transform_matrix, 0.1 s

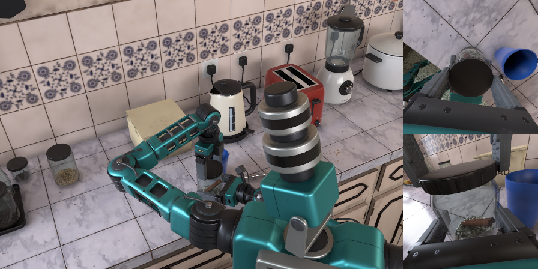R 410 354 58, 18 97 -18, 98 -18 -1, 90. L 409 345 144, 0 0 -100, 97 -22 0, 85. Camera -541 2 1060, 74 28 -61, 33 -94 -4
right matrix: 0.037 0.984 0.177 0.410 0.172 -0.180 0.969 0.354 0.984 -0.006 -0.175 0.058; gripper: 0.090
left matrix: 0.223 0.975 0.003 0.409 0.975 -0.223 0.002 0.345 0.003 0.002 -1.000 0.144; gripper: 0.085

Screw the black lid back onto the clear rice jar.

right matrix: 0.036 0.984 0.175 0.410 0.172 -0.178 0.969 0.355 0.984 -0.005 -0.176 0.059; gripper: 0.080
left matrix: 0.648 0.761 0.003 0.409 0.761 -0.648 0.000 0.344 0.003 0.002 -1.000 0.140; gripper: 0.075
